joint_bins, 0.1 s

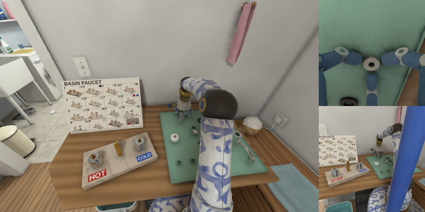R joints 19 33 14 81 -8 66 23, 577 -87 10, 1 0 -100, 89 -46 1, 34, tips 0 -25 133, 22 12 132, -22 12 132. Torso joints 374. Base. Camera 25 139 570, 77 -11 -62, -14 -99 0

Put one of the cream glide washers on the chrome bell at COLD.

128 128 128 128 128 128 128 45 128 129 128 127 128 128 129 128 128 128 128 128 128
